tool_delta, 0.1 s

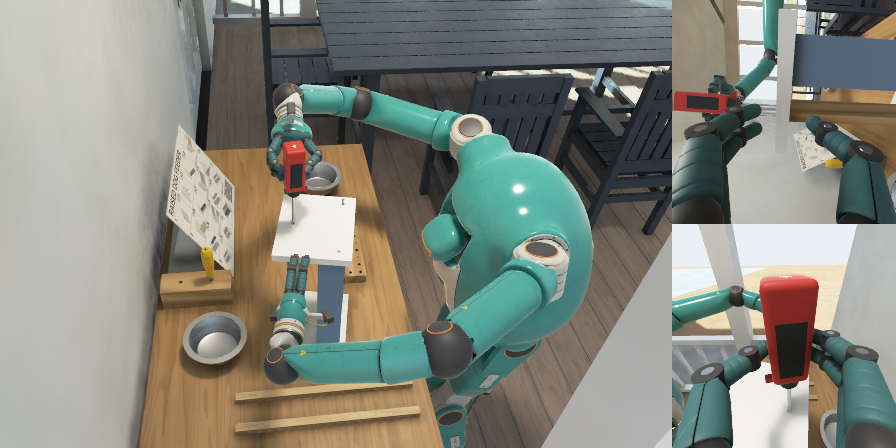R -59 754 968, 13 16 -98, -99 -4 -13, 35, tips 0 -22 143, 12 29 147, -12 30 147. L -43 914 824, 10 0 100, 0 100 0, 49, tips 0 33 145, 12 -33 147, -12 -32 147. Base. Camera 1283, 2 68 73, 100 -4 0

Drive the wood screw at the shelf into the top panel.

R483502503499498503485t500534483i500466487m500466487 L499501500500500500499t500500500i500500500m500500500
